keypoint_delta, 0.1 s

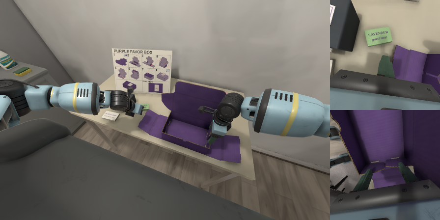R 227 490 259, -1 100 0, 33 0 95, 75. L -151 516 420, 22 88 42, 94 -7 -34, 0. Base. Head 20 50. Camera 573, 0 76 64, 100 0 0

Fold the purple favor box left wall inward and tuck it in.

R501514499502498501500500492 L501501501500501500500501500 B500500500
